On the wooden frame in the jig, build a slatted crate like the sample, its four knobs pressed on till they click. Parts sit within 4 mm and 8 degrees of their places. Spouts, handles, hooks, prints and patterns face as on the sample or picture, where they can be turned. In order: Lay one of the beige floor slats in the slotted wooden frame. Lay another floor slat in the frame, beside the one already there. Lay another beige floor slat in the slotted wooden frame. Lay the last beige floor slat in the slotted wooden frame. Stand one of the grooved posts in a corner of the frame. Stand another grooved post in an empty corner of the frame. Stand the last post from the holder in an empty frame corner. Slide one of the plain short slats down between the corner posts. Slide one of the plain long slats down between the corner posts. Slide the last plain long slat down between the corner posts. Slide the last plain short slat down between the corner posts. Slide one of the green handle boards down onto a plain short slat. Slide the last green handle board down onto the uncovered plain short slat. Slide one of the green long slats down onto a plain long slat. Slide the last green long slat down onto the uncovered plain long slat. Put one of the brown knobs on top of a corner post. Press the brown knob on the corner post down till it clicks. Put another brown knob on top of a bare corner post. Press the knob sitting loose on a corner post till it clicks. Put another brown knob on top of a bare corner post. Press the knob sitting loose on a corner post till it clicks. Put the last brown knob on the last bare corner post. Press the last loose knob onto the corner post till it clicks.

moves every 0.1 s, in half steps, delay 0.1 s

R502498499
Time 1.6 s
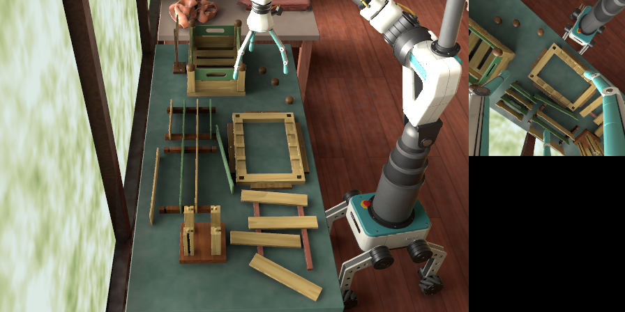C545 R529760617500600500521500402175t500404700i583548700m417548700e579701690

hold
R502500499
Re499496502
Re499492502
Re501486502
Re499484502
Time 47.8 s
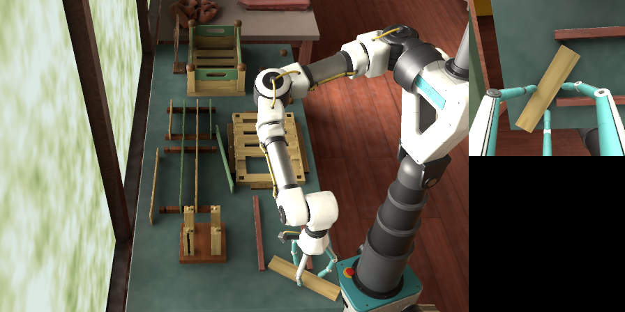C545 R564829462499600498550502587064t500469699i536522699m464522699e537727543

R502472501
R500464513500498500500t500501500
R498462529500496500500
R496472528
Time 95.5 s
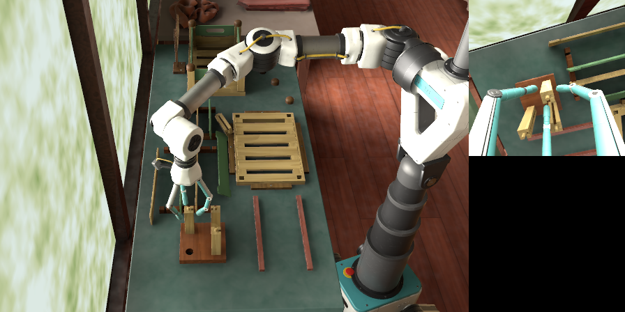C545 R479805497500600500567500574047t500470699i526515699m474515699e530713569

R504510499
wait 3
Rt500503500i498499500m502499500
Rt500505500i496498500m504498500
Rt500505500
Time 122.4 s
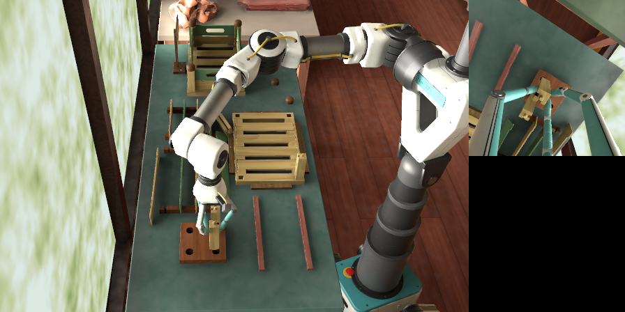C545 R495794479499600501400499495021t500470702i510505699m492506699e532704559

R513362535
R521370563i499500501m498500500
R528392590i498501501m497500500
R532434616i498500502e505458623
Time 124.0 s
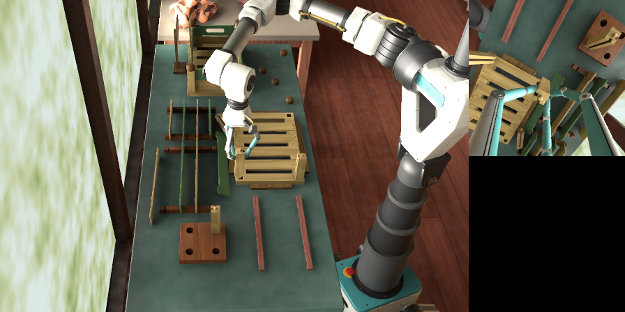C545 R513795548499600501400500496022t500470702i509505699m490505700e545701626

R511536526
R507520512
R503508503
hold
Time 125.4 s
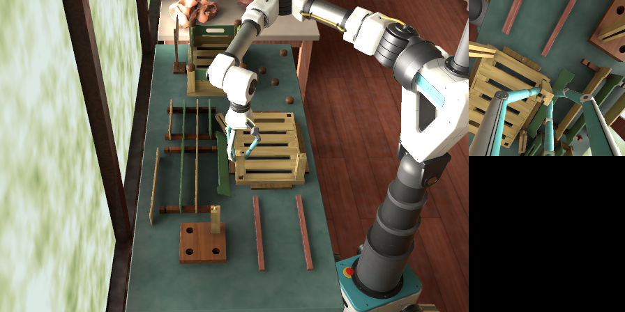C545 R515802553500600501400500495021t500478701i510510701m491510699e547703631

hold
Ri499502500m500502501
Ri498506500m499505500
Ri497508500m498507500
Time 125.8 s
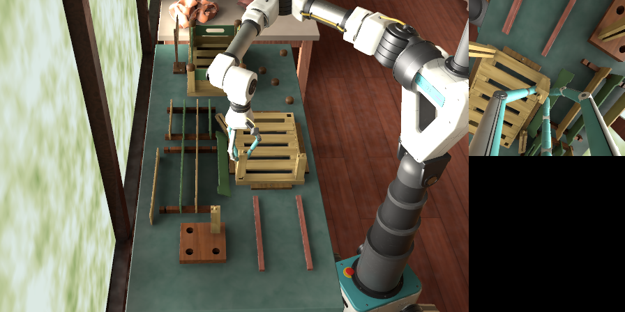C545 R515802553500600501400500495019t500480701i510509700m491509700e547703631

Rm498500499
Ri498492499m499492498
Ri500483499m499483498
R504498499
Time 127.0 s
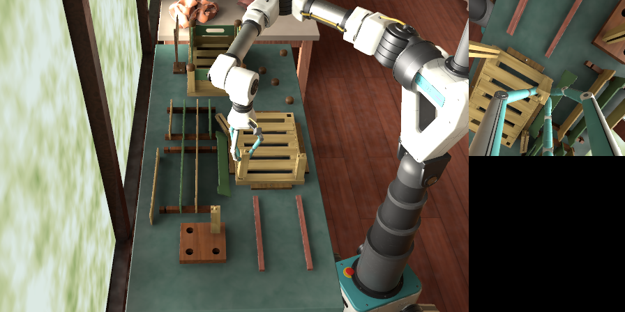C545 R517802553501600502400501494017t500476702i511504698m492506700e547704631

hold
hold
hold
R502498499
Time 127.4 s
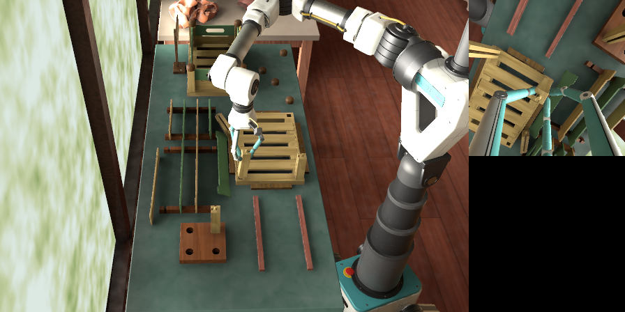C545 R517802553501600502400501494018t500476702i511504698m491505698e547704631

R502502499
R502504499
R502506499
R502506499
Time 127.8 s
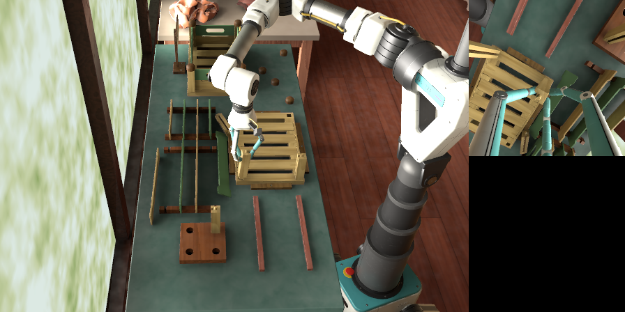C545 R517803553501600502400501494018t500476702i511504698m491505698e547704631

R502508499
R502508499
hold
hold
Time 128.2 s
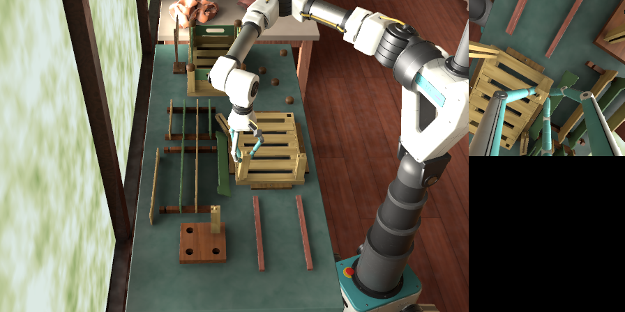C545 R517804553501600502400501494018t500475702i511504698m491504698e547704631

hold
hold
R500510500
R500516500
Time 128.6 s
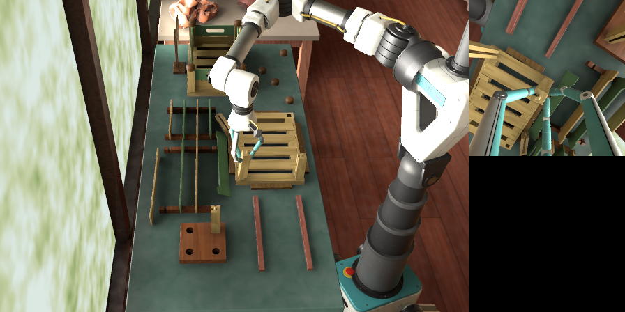C545 R517804553501600502400502494018t500475702i511503698m491504698e547704631

R500524500
R499532502
R499538502i498505504m498503504
R501540504i494506504m498504505
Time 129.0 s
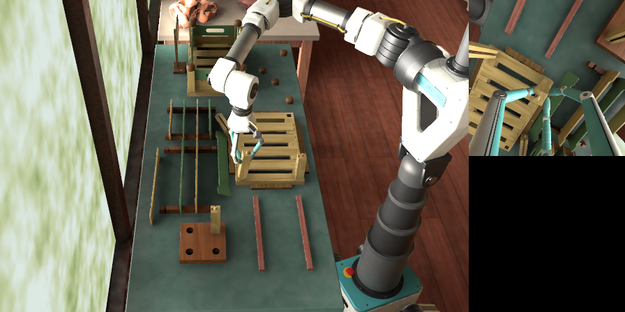C545 R517806553502600502400502494018t500476701i511504698m491505698e547705630

R501536502i492506503
R501528502i494496501m499494502
R502520501i498487498m501485498
Ri503479495m503478494
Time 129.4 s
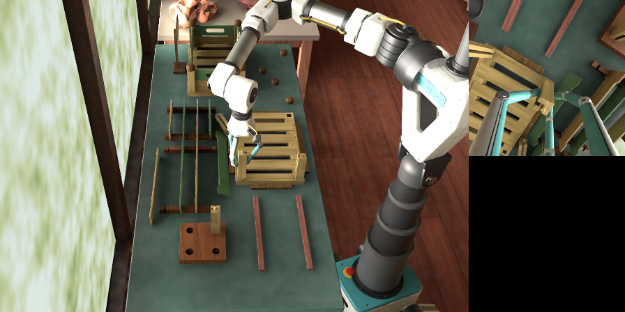C545 R517810554502600502400502494020t500483699i505514702m488513703e546707630

hold
Ri506493497m503493496
Ri509495499m504495496
Ri512495499m505495495
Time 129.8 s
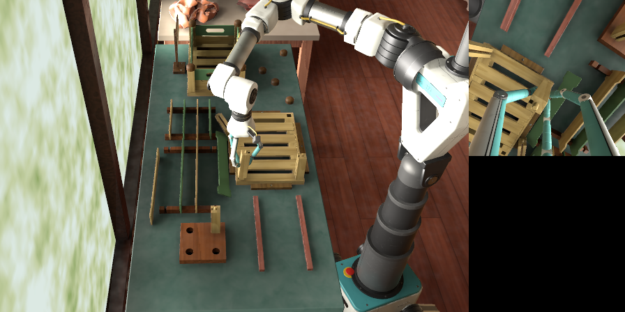C545 R517810553502600502400502494017t500478701i507507699m489508700e546707630

R502506501i511491500m505490495
R501498498502500501500i507489501m505486497
R501492498i499487501m504482498
R501488498
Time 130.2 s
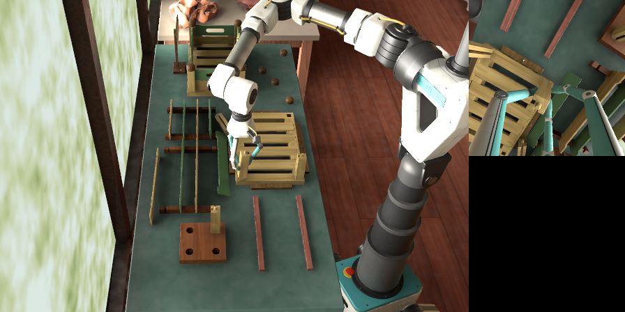C545 R517810553502600502400502494023t500481701i520499700m490510699e546707629

R501486498502502499500i488508499m501494501
R499486498503502497500i483513497m503492500
R495490496507504492500i481512496m505489499
R491496495510506488500i479510494m511483495
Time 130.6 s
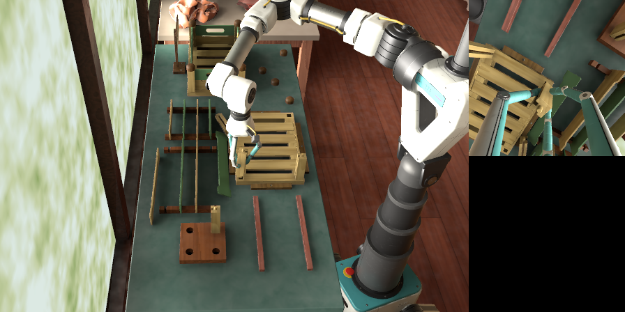C545 R516809553503600503400503495020t500484700i511508700m485511702e546706629

R491498495512506487500i482503494m517479491e479494465
R493498496510506488500i488494495m520480491
R497498497
R501498498503502497500i517491505m517481492
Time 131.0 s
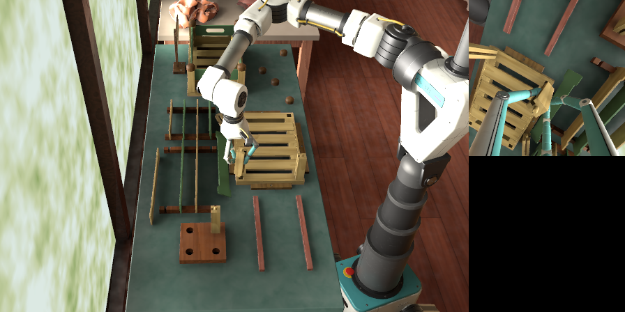C545 R515809553511599509401511499020t500481701i494512695m486508702e542706623

R502498501t500515496i525492507m512483494
Rt500516495i521493505m508484495
Ri517492503m499485498
Ri508490500m496486499
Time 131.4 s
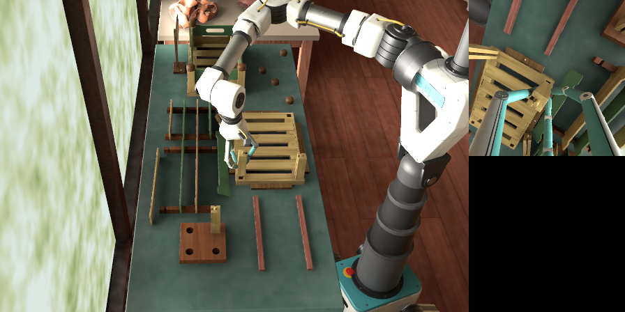C545 R515809553512599510401512499022t500479701i519504702m491508701e542706622

Rt501517495i497495498m497484498
hold
R502498499500496500500
R503500497499490498500i492506499m504484496
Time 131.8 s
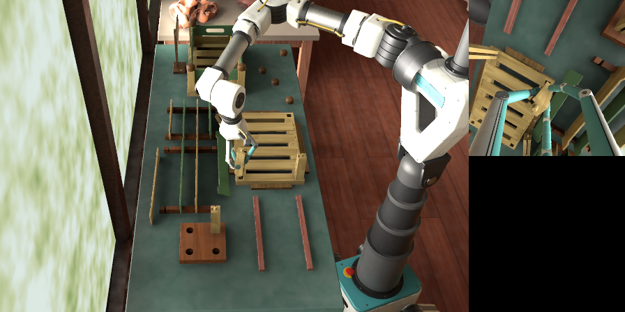C545 R515809553511599510401512499023t500480701i517499700m485507702e542706622

R506502495497482497500
R506502495493476494500i494505500m506484496
R505502497493478494500i495502500
R504500499495482496500i493502499
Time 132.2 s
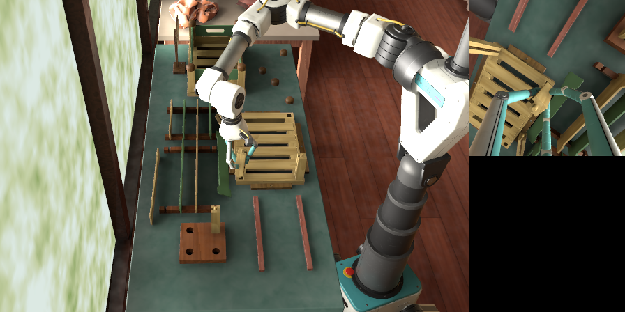C545 R515809553513599508402514487020t500481701i512506700m485507702e542707622

R504500499t500515496i491501499m507485496
R505498497498494499500
hold
R502498499i500497499
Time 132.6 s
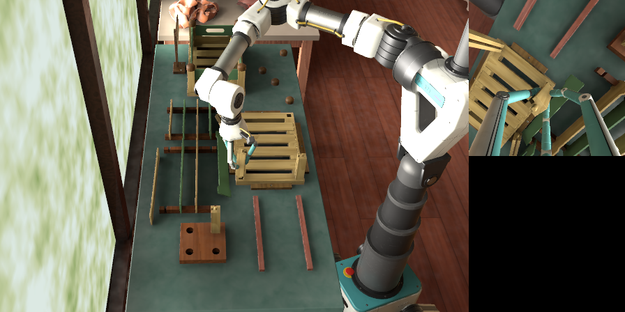C545 R516809553514599508403515482020t500481701i509508701m484507702e542707622

Ri501495498
Ri501493496
Rt500509497i493496497m513495495
R503496497502496501500t500519493i479491492m526487489
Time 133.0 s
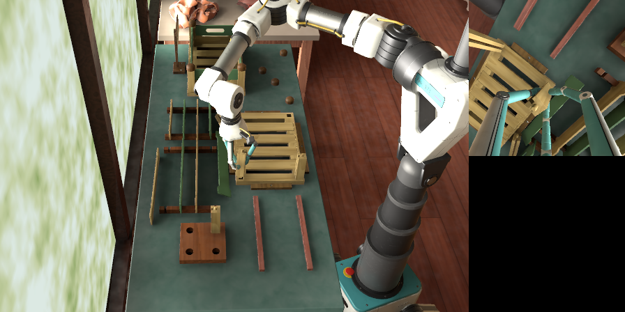C545 R516810553514599507403515482020t500481701i512503698m484507702e542707622

R504496495502490499500t500529488i467485485m536480481
R502496492503484497500t500532487i464481482m536475480
R503496490503480497500m530473482
R503498490503478497500t500525491i473488489m520478489
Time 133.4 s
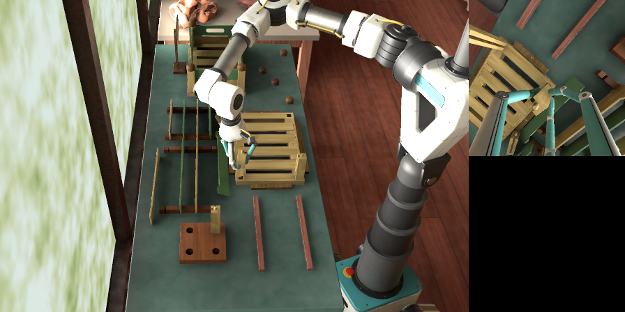C545 R516809552514598509404516477015t500482700i511502699m499512698e541707621

R504496493503478497500t500524491i473489489m512478491
R504498495503482497500m515478490
R504496495502486499500i472488488m516478490
hold
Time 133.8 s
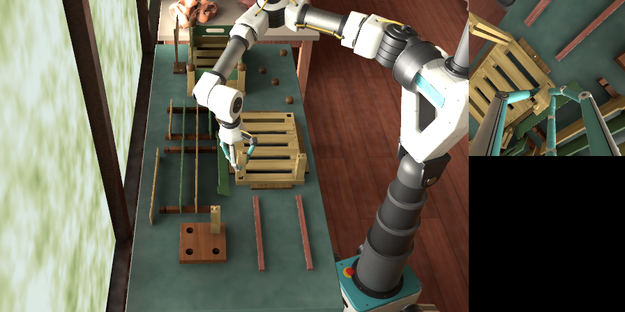C545 R516809551515598513408519465016t500482700i511502699m501513698e539707618

R503496497500496500500t500526490i471487487m517477488
R502498499500498500500i470487487m518477488
Rt500527490i469487486
Ri469486486m519476488
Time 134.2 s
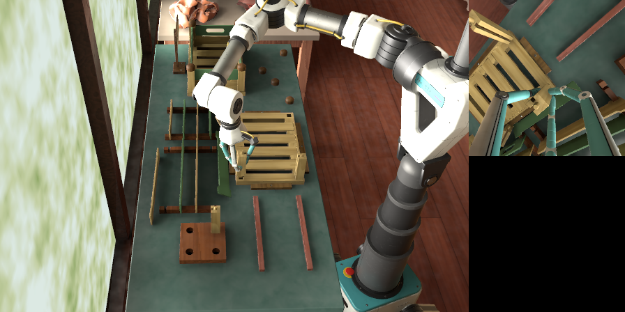C545 R516809551515598513409519463016t500482700i512502699m501513698e539707617

Rt500528489i468486485m519476487
R504498501498504499500i467485485m520475486
R505500506494508498500
R506500508490512499500
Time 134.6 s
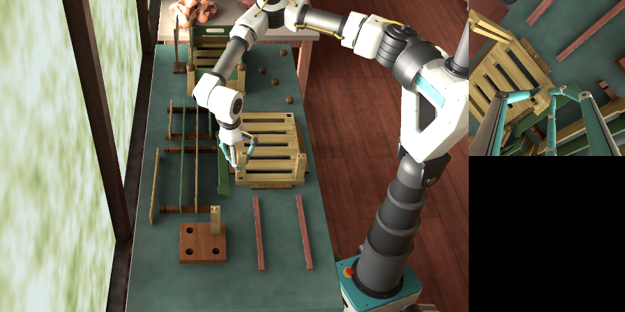C545 R516809551515598513409519464016t500482700i512502699m501513698e539707617

R506500508490512499500
R505500506492508498500
R504502501494504498500
R502504499i466486484m517475488
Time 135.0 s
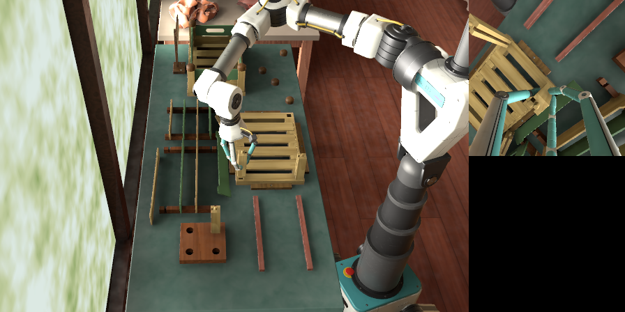C545 R516810552517598506407518468016t500482700i512502699m503513697e542708622

R502506499
R502506501
R502508501
R502508501
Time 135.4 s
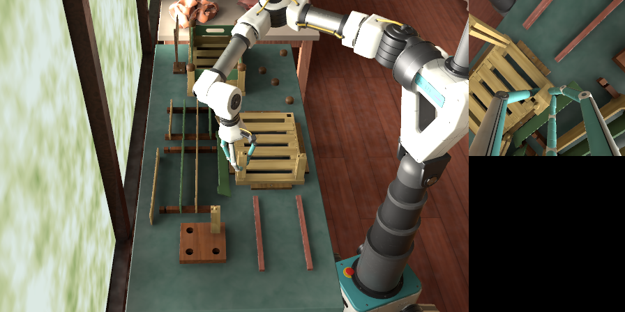C545 R516811552517598506407518468016t500481700i512502699m503512697e542709623

Rt500530488i464485483m517474487
Rt500532487i462484481m520472485
hold
Rm519472486
